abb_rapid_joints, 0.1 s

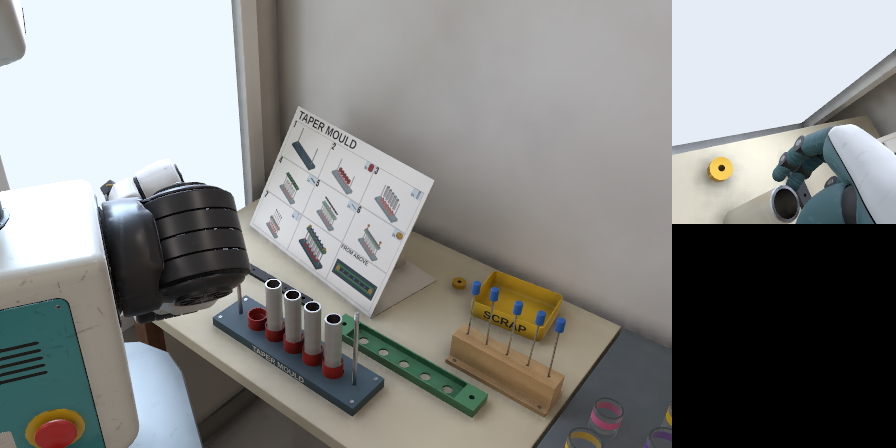R joints 41 -3 48 -18 -56 27, 660 -236 882, 0 1 -100, 94 -35 0, 38, tips 15 21 124, 24 75 125, 6 74 125, -10 40 66, -21 39 59. Torso joints 431. Base. Camera -556 -111 1729, 77 -30 -56, -36 -93 1
MoveAbsJ [41.3,-2.9,48.4,-18.0,-55.6,27.4], vmax, fine, tool0;
g_MoveTo 38.4;
Set_thumb [15.1,21.2,123.6];
Set_index [23.8,74.7,124.9];
Set_middle [6.0,74.5,124.9];
Set_ring [-9.6,40.2,65.6];
Set_little [-21.1,39.0,59.2];
Set_torso [430.6];
Set_base [0.0,0.0,0.0];

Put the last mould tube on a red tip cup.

MoveAbsJ [41.2,-2.9,48.6,-18.1,-55.7,27.4], vmax, fine, tool0;
g_MoveTo 27.2;
Set_thumb [15.1,27.8,124.6];
Set_index [23.8,66.1,125.5];
Set_middle [6.1,66.0,125.5];
Set_ring [-9.6,40.2,65.7];
Set_little [-21.2,38.7,59.9];
Set_base [0.1,0.0,0.0];
